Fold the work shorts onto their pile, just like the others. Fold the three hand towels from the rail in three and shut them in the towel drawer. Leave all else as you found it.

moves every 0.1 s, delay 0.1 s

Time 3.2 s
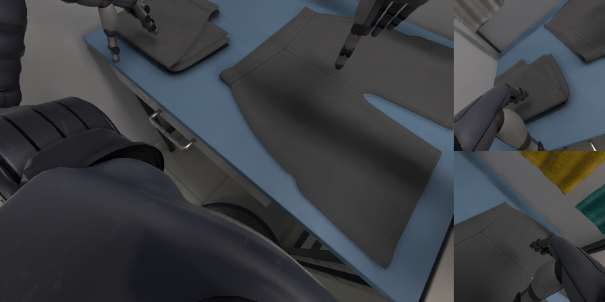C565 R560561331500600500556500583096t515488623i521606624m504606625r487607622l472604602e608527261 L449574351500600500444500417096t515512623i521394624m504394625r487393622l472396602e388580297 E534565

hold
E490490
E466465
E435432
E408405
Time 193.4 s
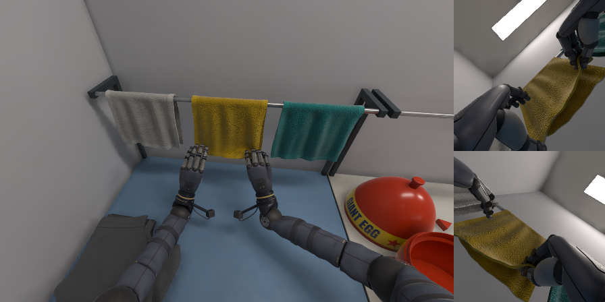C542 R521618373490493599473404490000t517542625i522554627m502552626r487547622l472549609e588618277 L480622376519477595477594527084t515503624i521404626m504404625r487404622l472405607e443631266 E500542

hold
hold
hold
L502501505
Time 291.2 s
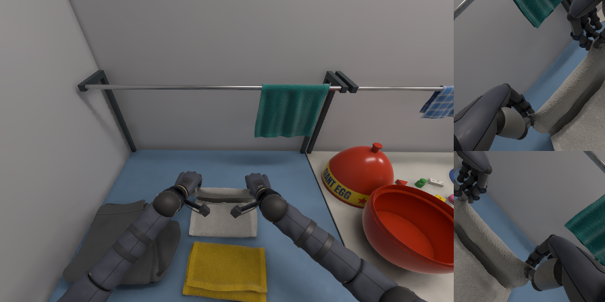C542 R523653360500593538477463590000t514545621i516560626m504560626r487553622l472554609e589625264 L473653362503593537470537412000t516453620i518440626m503446624r487449621l472446610e418630256 E500542

R499511476506500500500 L499512476506500500500
R499513478506500500500 L499514478506500500500
R500515480507499500500 L499515481506501499500
R500517483507499500500 L500517484506501499500
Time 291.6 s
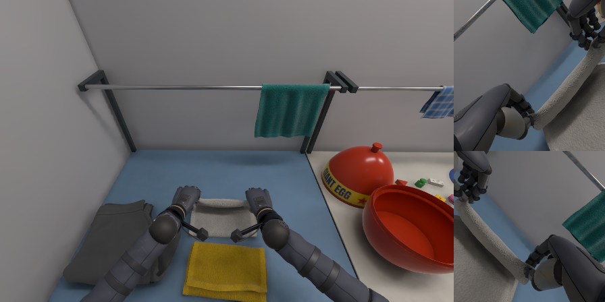C542 R523658348500588547476454586000t514545621i516561626m504560626r487553622l472554609e590629251 L473658350503588547470546416000t516453620i518440626m503446624r487449621l472446610e417633242 E500542

R499520485506500500500e496506477 L500519485506500500500
R499520487505500500500t505524487 L499520487506500500500
R500518490505500500500 L499518490505501499500
R500515493504500500500 L500515493504501499500
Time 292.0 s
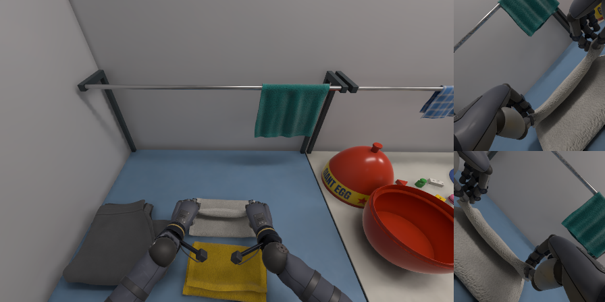C542 R523666342499583555475446581000t514545621i516561626m504560626r487553622l472554609e588632240 L472666344504583555469554421000t516453620i517440626m503446624r487449621l472446610e422635229 E500542

R500511495503500500500 L500511495503500500500
R500506498 L500506497
R500502499
hold
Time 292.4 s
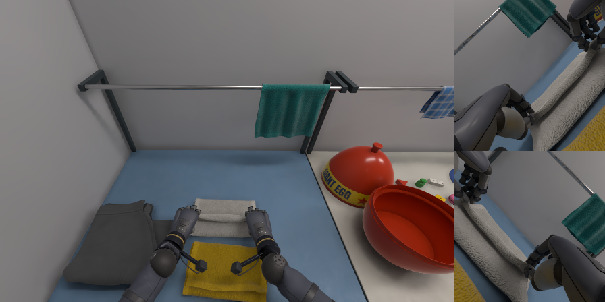C542 R523670339499581559475443578000t514546621i516561626m504560626r487553622l472554609e586633235 L472670342505581559469557424000t516453620i517440626m503446624r487449621l472446610e426636224 E500542

hold
R500499500499500499500t504519491i504480493m500490496 L501499500499500500500t502483492i502519493m501505498
R499498500t504517493i504482494 L501498500t501486494i502517494
R498497500498499500500t503511496i503485495m500492497r500501500l500501500 L501497500498500500500t500492497i502514495m501503499r500498500l500499500
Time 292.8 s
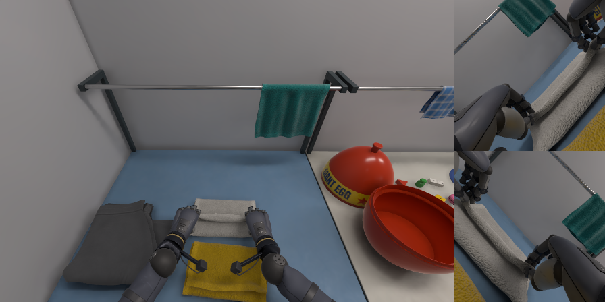C542 R523670340500581558475444579000t515545621i519561626m504560626r487553622l472554609e586633235 L473670342505581558469556424000t517453620i518440626m503445624r487449621l472446610e426636224 E500542

R498496500497500501500t500498501i500494498m500498498r500506500l500506500 L502496499497500500500t499505501i502506498m501497500r500493500l500494500
R499496500496500500500t499488503i500501499m500502499r500507499l500508500 L502496499497500500500t498514503i502500499m500494501r500492500l500491500
R498497499496500500500t499488503i500500499m500501499r500507500 L502496499496500500500t497515504m500494501r500492500l501494500
R499497499495500502500t499484502i500506499m500506499r500508500l500508500 L501497499495500499500t497518503i500494499m500490501r500491500l501492500
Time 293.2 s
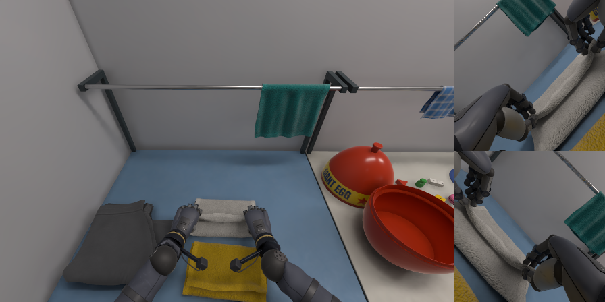C542 R522669339499584555475447581004t516541623i521560626m504560626r487557622l472559609e587633237 L473669341505583555469554422001t517458622i521441626m504443624r487443621l472441610e424635226 E500542

R499497498494500503500t500493501i500503500m500502500r500504500l500504500 L500498498494500497500t499508501i500495500m500495500r500495500
R500498497494500504500t500492500i500507500m500507500r500508500l500508500 L500498497493500496500t500507500i500493500m500493500r500493500l500492500
R500498496494500505500t500499499i500503500m500503500r500504500l500504500 L499498496493499496500t500501500i500496501m500498500r500496500l500495500
R500498496493501505500t500494499i500508500m500508500r500508500l500508500 L500498495493499496500t500506500i500493500m500493500r500492500l500492500
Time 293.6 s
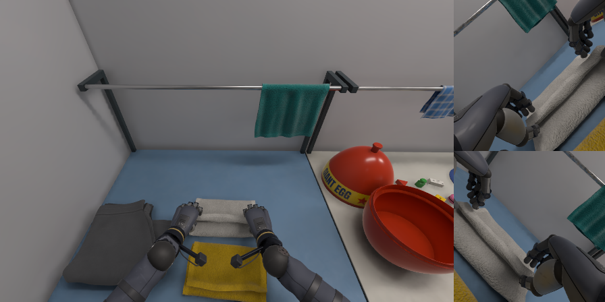C542 R522668338495588547477453585024t515527625i521566625m504566625r487566622l472568609e589632240 L473668340509588546471547416025t515474624i521434625m504433625r487434621l473432610e419634230 E500542

R500498495493501504500t500498500i500503500m500502500r500502500l500503500 L500497495493500497500t500503500i500497500m500497500r500496500l500496500e486495509
R499497495494500502500t500491500i500508500m500508500r500508500l500508500 L500496495494500499500t500508500i500492500m500492500r500492500l500492500
R499496495495500499500t500496500i500503500m500503500r500503500l500503500 L500496495495500500500t500503500i500497500m500497500r500498500l500498500
R498495494496500499500t500491500i500509500m500509500r500510500l500509500 L502496494496500501500t500509500i500491500m500491500r500492500l500492500
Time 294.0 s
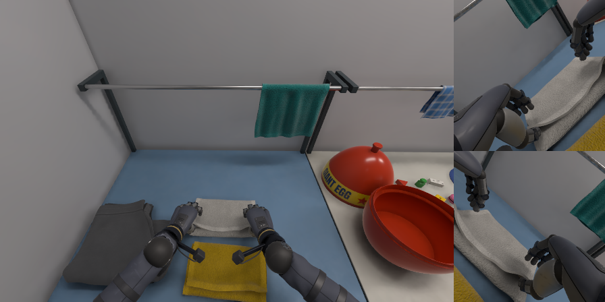C542 R521667335491592538480461590037t515521624i521573625m504573625r487573622l472575609e592630242 L474667337511592537473539412037t515479625i521427625m504427625r487426621l473424610e414632232 E500542

R498495493496500499500t500497500i500503500m500503500r500503500l501503500 L502495493496501502500t500503500i500498500m500498500r500498500l500498499
R499496494497500499500t500492500i500508500m500508500r500508500l501508500 L501496494496500501500t500508500i500493500m500493500r500492500l500492499
R499497496497499499500i500505500 L500496496i500495500
Rl500504500 L501498498499500500500l500496500
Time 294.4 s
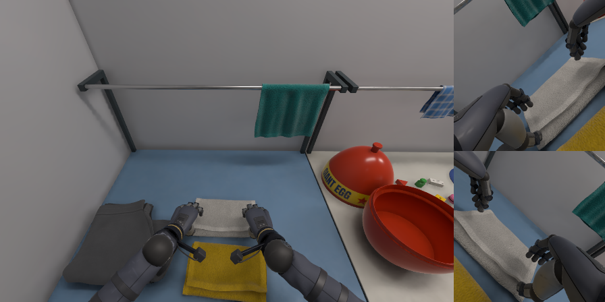C542 R521665333492594534479465592048t515516624i521578625m504578625r487579622l473581609e592630243 L474665335510594533473534410047t515484625i521422625m504422625r487422621l473420609e412631234 E500542

R500499499 Ll500499500
hold
hold
R500488499503501499500 L499490499502501501500t500499500i500501500r500501500
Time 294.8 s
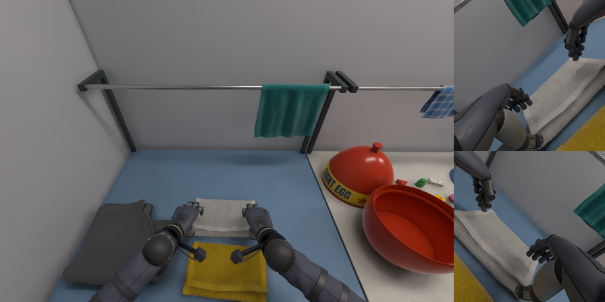C542 R520665332493594532478467592056t515511624i521582625m504583625r487583622l473585609e593629243 L474665334510594532473533410056t515489625i521418625m504418625r487417621l472415609e412631234 E500542

R499476499506501498500t500499500i500501500m500501500r500501500l500501500 L499479498504502502500r500502500l500501500
R499466498508500497500e503498501 L498470497506502502500t501494500i500503500m500501500
R500460497509500496500t500498500i500502500m500502500r500502500l500502500e504497503 L497464497507503503500t500498500i500502500m500502500r500502500l500502500
R500458498510500496500l500501500e501499503 L496462498508503503500t500494500i500503500
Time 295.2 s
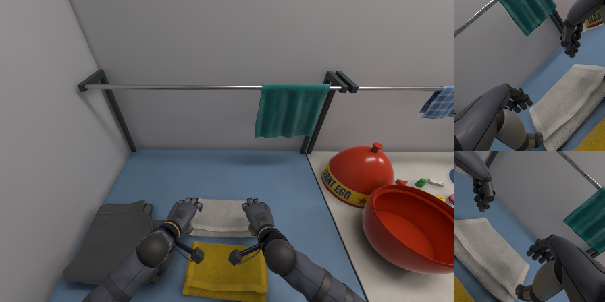C542 R521653332496591541478459588058t515511624i521583625m504583625r487584622l473586609e593629243 L474655333508592538469539413052t515486625i521420625m504418625r487419621l473416609e410631233 E500542

R500458500509500496500t500497500i500503500m500502500r500503500l500502500e499500505 L495463499508503502500t500499500m500503500r500502500l500502500
R502459505506500498500e500497512 L493464502505505501500t500496500i500502500m500501500
R506461511503500499500t500496500i500503500m500503500r500503500l500503499e502495519 L491465505503507500500t500500499m500503500r500503500l500503500
R510463518502500500500e505492525 L488467511502507498500t500497500i500502500m500501500r500502500l500502500
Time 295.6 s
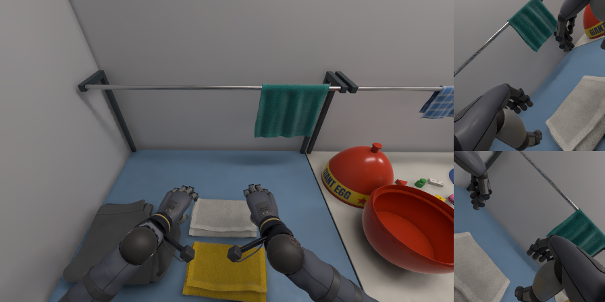C542 R521635333500586551476450583063t515508624i521586625m503585625r487587622l472589609e593629246 L471638334509588546462546420046t515483625i521422625m504421625r487421621l472419609e403627236 E500542

R512465522t501497500i500503500m501504500r501503500l500503499 L486468515502508498500t500501500i500501500r500502500l500502500
R512470522501500500500l501500500 L486473516501507498500t500496500i500502500m500501500
R510478518 L489480513501505498500t500501500i500501500
R506489510t500499500l500500501 L494489507
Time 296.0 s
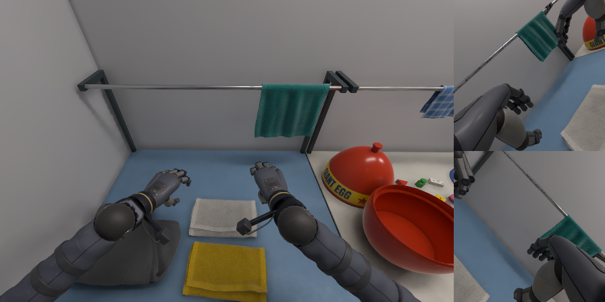C542 R526620342500585553476449583069t515505624i521589625m504589625r488590622l473591608e596625257 L465625340516587547455549425043t515481624i521424625m504422625r487423621l472421609e391617245 E500542

R502496502 Lm500501500
Rl499501500 L500499500
hold
hold
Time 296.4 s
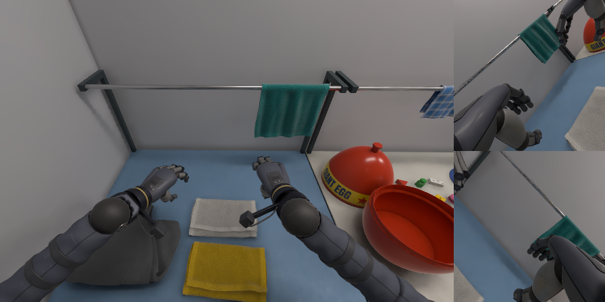C542 R527618344500585553476449583070t515504624i521589625m504590625r488590622l473590609e596623260 L464624341517587547455549426044t515482624i521424625m504424625r487423621l472421609e388614247 E500542

B494500500
B484500500
R500499498501500500500 L500499497 B473500500
B463500500
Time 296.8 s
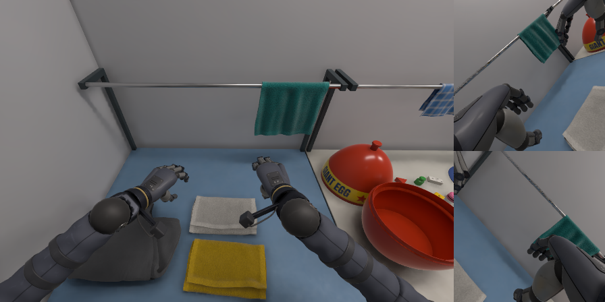C542 R527619343500585552476449583070t515504624i521589625m504590625r488590622l472591609e596623259 L464624340517587547455549426044t515482624i521424625m504424625r487423621l472421609e389614247 E500542

B454500500
B446500500
B441500500
B437500501
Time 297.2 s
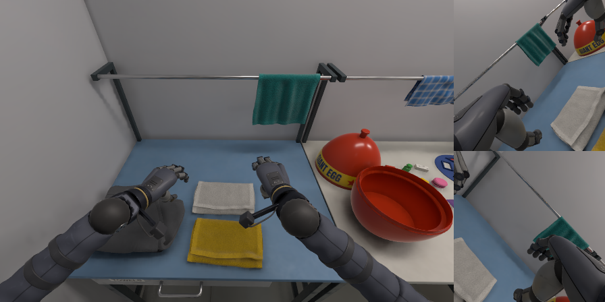C542 R527619344500585553476449582070t515504624i521589625m504590625r488590622l472591609e596623262 L464624341517587547455549426044t515482624i521424625m504424625r487423621l472421609e389614249 E500542

B435500501
B435500500
B437500500
B441500500
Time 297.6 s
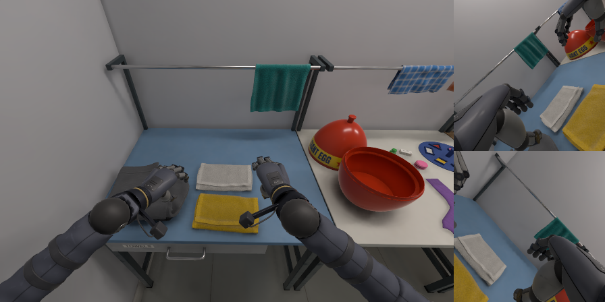C542 R527619344500585553476448582070t515504624i521589625m504590625r488590622l472591609e596623263 L464624341517586547455549426044t515482624i521424625m504424625r487423621l472421609e389614251 E500542

B447500500
B455500500
B464500500
B474500500
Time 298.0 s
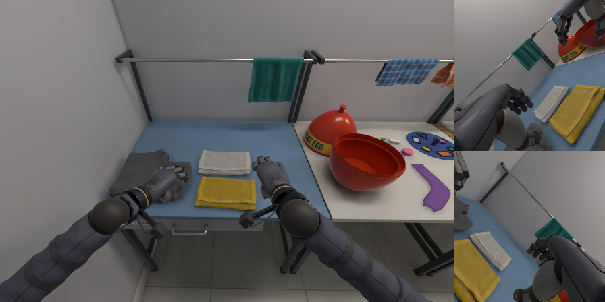C542 R527618344500585553476448582070t515504624i521589625m504590625r488590622l472591609e596623260 L464623341517586548455550426044t515482624i521424625m504424625r487423621l472421609e389614247 E500542

B484500500
hold
hold
hold
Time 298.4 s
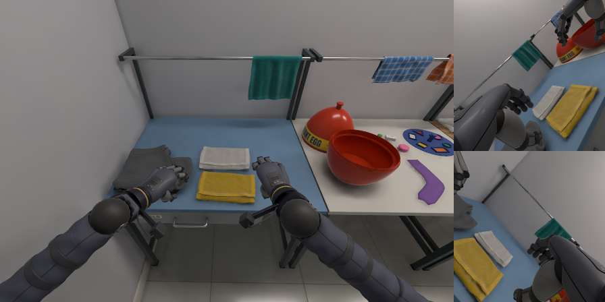C542 R527618344500585553476448582070t515504624i521589625m504590625r488590622l472591609e596623260 L464623341517586547455550426044t515482624i521424625m504424625r487423621l472421609e389614247 E500542

hold
hold
hold
R500503500 L500503500
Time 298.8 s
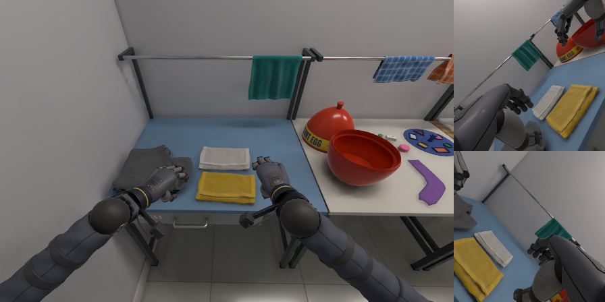C542 R527619344500585553476448582070t515504624i521589625m504590625r488590622l472591609e596623259 L464624341517586547455549426044t515482624i521424625m504424625r487423621l472421609e389614247 E500542

R500510501e500509500 L500509501e500509500
R500517500e500518501 L500517500e500518501
R500522500e500522500 L500523500e500522500
R500524500e500522497 L500525500e501522498
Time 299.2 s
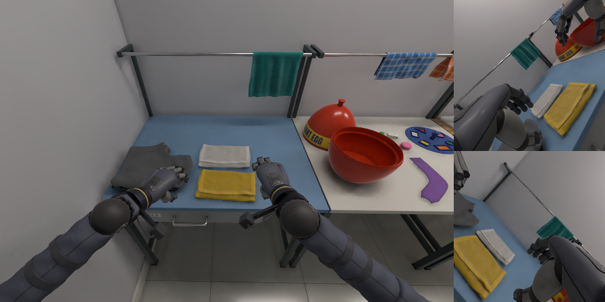C542 R527619344500585553476449582070t515504624i521589625m504590625r488590622l472591609e596622259 L464624341517587547455549426044t515482624i521424625m504424625r487423621l472421609e389613246 E500542

R500524500e500521497 L500524500e501521498
R500521500e500520499 L500520500e500520500
R500520500e500520500 L500519500e500520500
R500519500e500520501 L500519500e500520500
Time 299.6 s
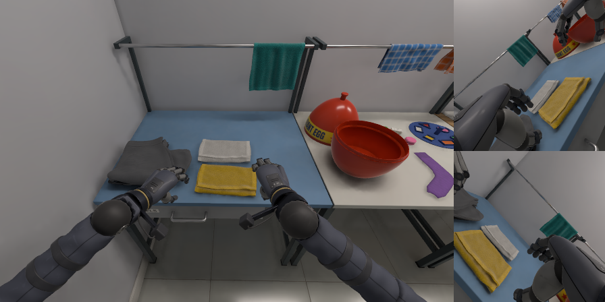C542 R527620344500585553476448582070t515504624i521589625m504590625r488590622l472591609e596623258 L464625341517586547455550426044t515482624i521424625m504424625r487423621l472421609e389613246 E500542

R500520500e500520500 L500520500e500520500
R500519499e500519501 L500519500e499519500
R500514499e500518504 L500514499e499518502
R500506500e500512504 L500506499e499511503
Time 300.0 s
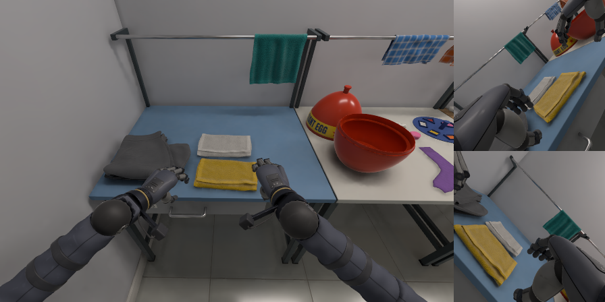C542 R527620344500585553476449582070t515504624i521589625m504590625r488590622l472591609e596623258 L464625341517586547455549426044t515482624i521424625m504424625r487423621l472421609e389613246 E500542

hold
L500499500
hold
hold
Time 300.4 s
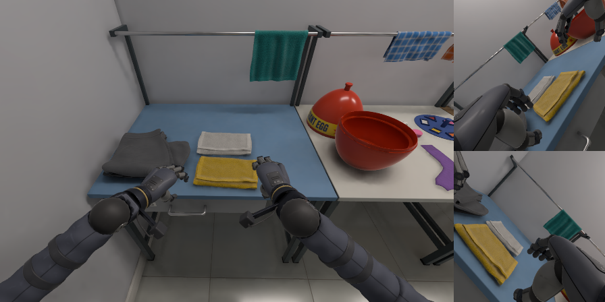C542 R527618344500585553476448582070t515504624i521589625m504590625r488590622l472591609e596623259 L464623341517586547455549426044t515482624i521424625m504424625r487423621l472421609e388614247 E500542

L498514496503498498500
R500500500 L495528491507496495500r500501500l500501500
L494538487511494493500m500501500
L494544487512493492500t500499500m500501500
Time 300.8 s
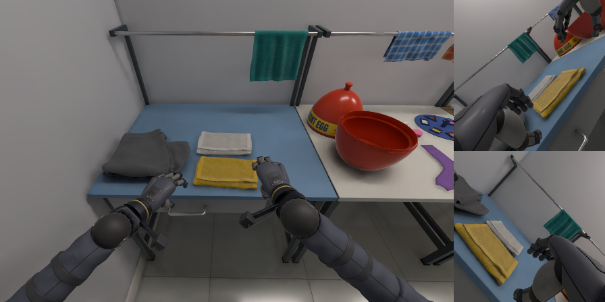C542 R527619344500585553476449582070t515504624i521589625m504590625r488590622l472591609e596623259 L463631339519582554460557428044t515482624i521424625m504424625r487423621l472421609e391617238 E500542

L496548490513492492500i500501500r500501500
L498549494513492492500r500501500l500501500
L500550498513493493500t500495500i500503500m500501500
L500548501513494494500t500499500i500501500m500501500r500501500l500501500
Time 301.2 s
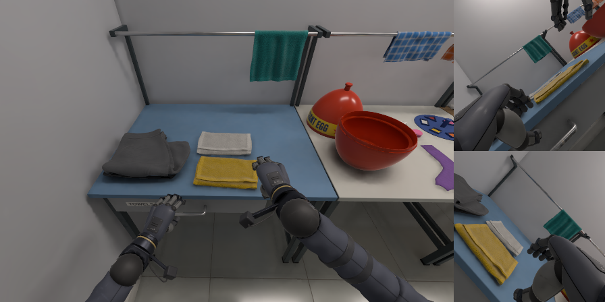C542 R527619344500585553476448582070t515504624i521589625m504590625r488590622l472591609e596623259 L461652336521567571476574437042t515482624i521425625m504425625r487424621l472422609e412630215 E500542

L501542503511495494500t500496500i500502500m500502500
L502532504509496495500t500501500i500499500m500501500
L502517503506498497500
L501505501502499499500t500502500i500499500m500499500
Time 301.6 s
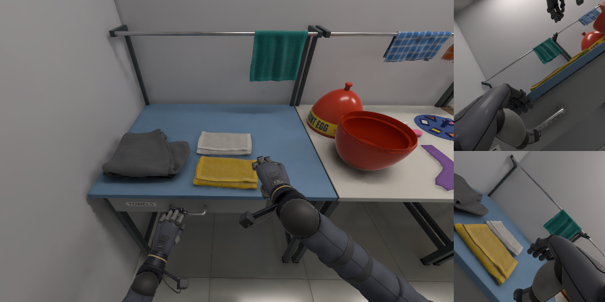C542 R527619344500585553476448582070t515504624i521589625m504590625r488590622l472591609e596623259 L462668337521554582487584448038t515479624i521426625m504426625r487425621l472423609e435635212 E500542

L499500501
hold
hold
hold
L502504507t500497500i500502500m500501500r500501500l500501500
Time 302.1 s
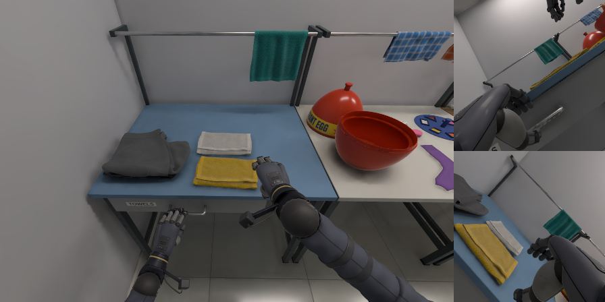C542 R527619344500585553476448582070t515504624i521589625m504590625r488590622l472591609e596623259 L462668338521553582487585449040t515481624i521425625m504425625r487425621l472423609e437636213 E500542

L504509514t500492499i500504500m500502500r500502500l500502500
L505512517t500497500i500502500m500501500l500502500
L505513518t501492498i500504499m500503499r500502500l500503500
L504512517t500502500i500501500m500502500l500502500
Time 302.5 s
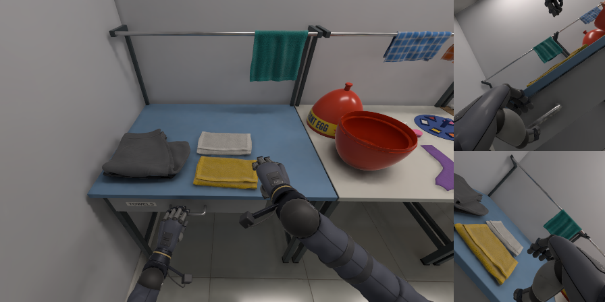C542 R527619344500585553476448582070t515504624i521589625m504590625r488590622l472591609e596623259 L463671343521553582488585449033t515475624i521428625m504427625r488427621l472424609e439637219 E500542

L504510515r500501500
L502506509
Li500499500
hold
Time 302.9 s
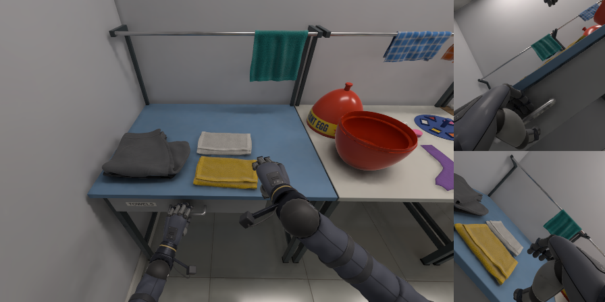C542 R527619344500585553476448582070t515504624i521589625m504590625r488590622l472591609e596623259 L465676349521553582487585449033t515477624i521429625m504429625r488428621l472426609e441638227 E500542

Lt500497500i500504500m500504500r500504500l500504500
L500500500i500503500m500501500
Lt501486497i500508498m500504499
Lt500498500i500502500m500501500
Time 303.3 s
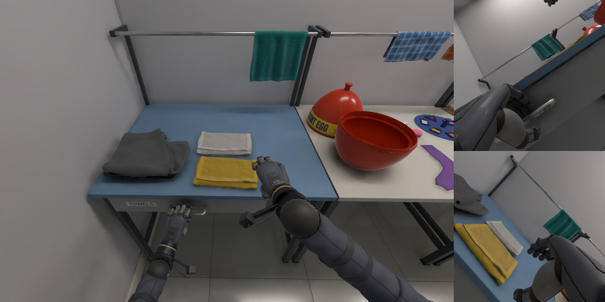C542 R527619344500585553476448582070t515504624i521589625m504590625r488590622l472591609e596623259 L465676349521553582487585449029t515475624i521432625m504431625r488431621l472429609e441638227 E500542

Lt501489497i500507498m500504499
Lt499505502i500498501m500500501
Lt500497500i500501500m500501500r500504500l500504500
Lt499504502i500499501m500502500r500503500
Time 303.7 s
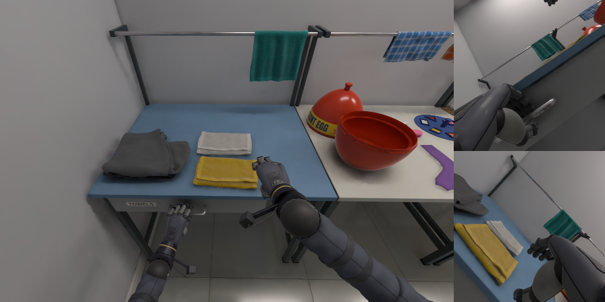C542 R527619344500585553476448582070t515504624i521589625m504590625r488590622l472591609e596623259 L465676349521553582487585449016t516467622i521437624m504434625r488432621l472430609e441638227 E500542

Lt500495499i500502500r500504500
Lt501484495i499508498m500505499
Lt500499500i499500500m500500501r500501500
Lt501493498i500504499m500502499r500503500l500503500
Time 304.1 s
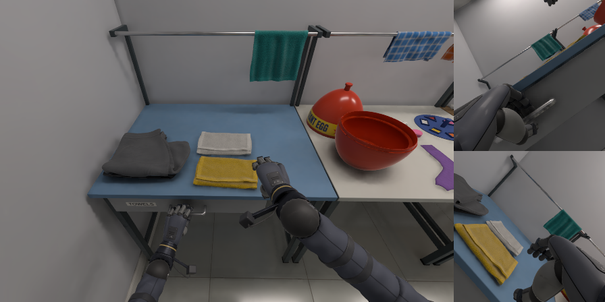C542 R527619344500585553476448582070t515504624i521589625m504590625r488590622l472591609e596623259 L465676349521553582487585449012t515464623i521438624m504436625r488436621l472434609e441638227 E500542

Lt500508503i501496502m500500501r500500501l501500500
Lt500508502r500499500
Lt499507502i500501501m500503501r500503500l500503500
Lt500496499i500502499m500501499
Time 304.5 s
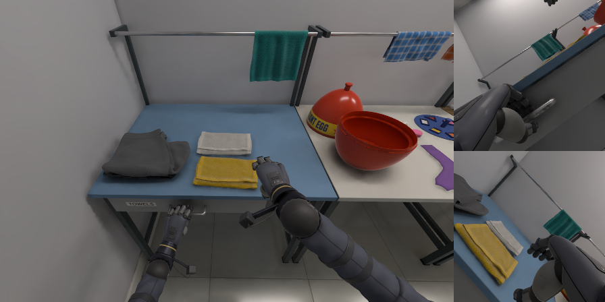C542 R527619344500585553476448582070t515504624i521589625m504590625r488590622l472591609e596623259 L465676349521553582487585449015t515467624i521437625m504437625r488437622l473435609e441638227 E500542

Lt501485496i499507498m500503499r500503500l500503500
Lt500496499i500502500m500501500
Lt501491497i500505499m500504499r500503500l500502500
Lt502486494i500508497m500505498r500504500l500504500
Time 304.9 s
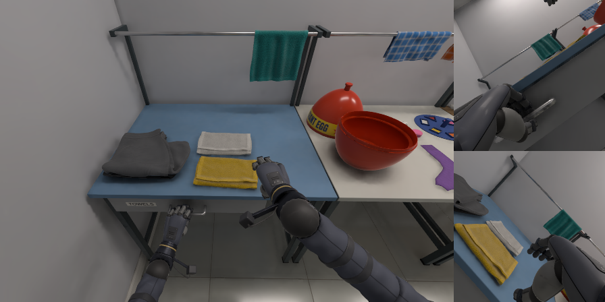C542 R527619344500585553476448582070t515504624i521589625m504590625r488590622l472591609e596623259 L465676349521553582487585449007t516462623i521442624m504439625r488440622l472438609e441638227 E500542

Lt503476489i499513495m500507497r500504500l500504500
Lt503475488i499514494m500506498
Lt503476488i499515494m500505498r500502500l500502500
Lt503477489i500515494r500502500l500502500
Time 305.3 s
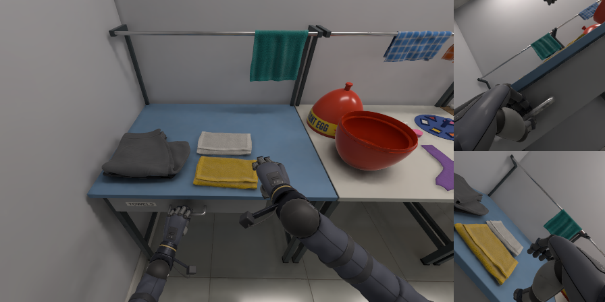C542 R527619344500585553476449582070t515504624i521589625m504590625r488590622l472591609e596623259 L465676349521553582487585448000t516458621i520444624m504446622r488444622l472442609e441638227 E500542

Lt503476488i500516493m500503499r500502500l500502500
Li499516493r500502500l500502500
Lt502475488i498517493r500502500l500502500
hold
Lt503474487m501502499
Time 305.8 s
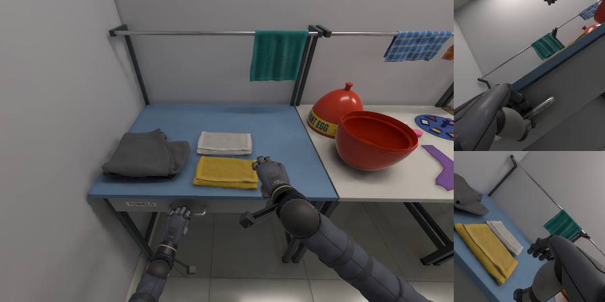C542 R527619344500585553476449582070t515504624i521589625m504590625r488590622l472591609e596623259 L465676349521553582488585448000t516458622i520445624m504449622r488447622l472445609e441638227 E500542

hold
Lt502474487
Lm500502500
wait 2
L501497494
L501497489
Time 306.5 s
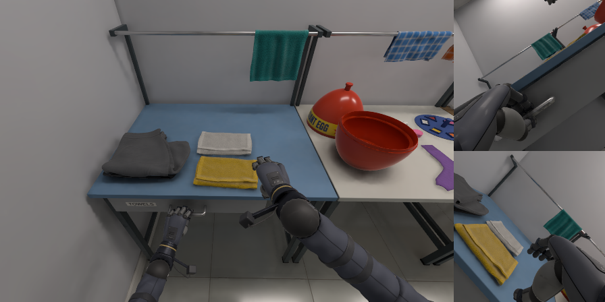C542 R527619344500585553476449582070t515504624i521589625m504590625r488590622l472591609e596623259 L465676349521553582488585449000t517458622i523445624m505450622r488448622l472446609e441638227 E500542

L501497482i497518492l501502500
L501497474
L502497471t503474486i496517492m500503498
L502497471
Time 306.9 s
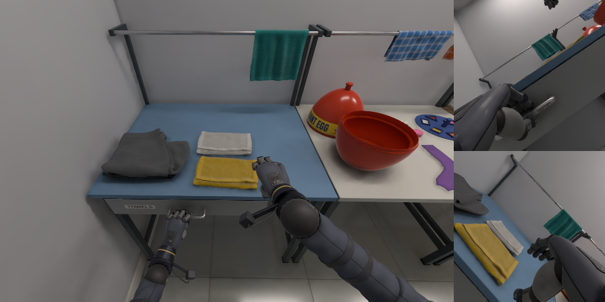C542 R527619344500585553476449582070t515504624i521589625m504590625r488590622l472591609e596623258 L464676344520553582488585448000t517458622i526444625m505449623r488448622l472446609e441638222 E500542

L502497471
L501497471
L500497471
L500497471
